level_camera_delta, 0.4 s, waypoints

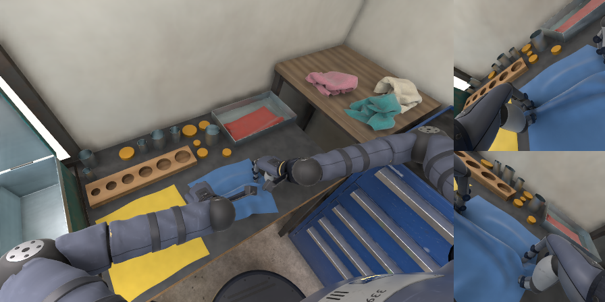R 162 650 370, -7 100 -2, -51 -2 86, 34, tips 15 15 124, 24 51 126, 6 76 125, -10 41 66, -21 39 60. L -14 650 279, 4 100 4, 51 1 -86, 2, tips 16 -38 123, 23 -52 125, 7 -58 124, -10 -43 56, -22 -42 51. Base. Camera 665, 6 80 60, 100 -8 0

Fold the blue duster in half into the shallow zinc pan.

R501504500500500500484t501513499i499495498m500494499r500500497l500500498 L500501500500500500498t500491496i498507497m500504499r500500500l501501501 B500500500
